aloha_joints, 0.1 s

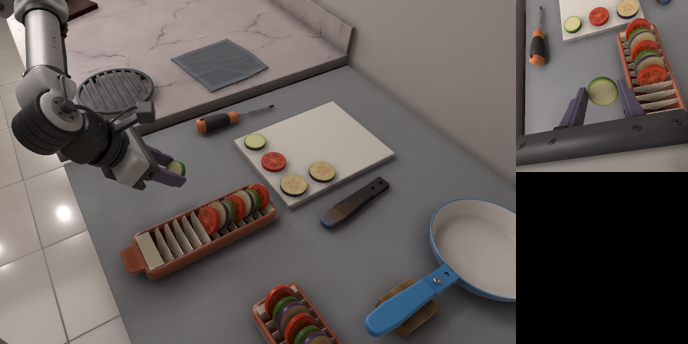R joints -15 106 90 142 119 89 -108, 544 -304 92, 61 -24 -76, -37 -93 0, 45. Torso joints 635. Base. Camera 258 -687 593, 55 38 -74, 60 -80 3
[-0.266, 1.850, 1.576, 2.471, 2.084, 1.557, -1.891, 0.41, 0.635, 0.000, 0.000, 0.000]

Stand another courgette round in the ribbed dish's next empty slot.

[-0.241, 1.851, 1.588, 2.465, 2.104, 1.567, -1.910, 0.40, 0.635, 0.000, 0.000, 0.000]
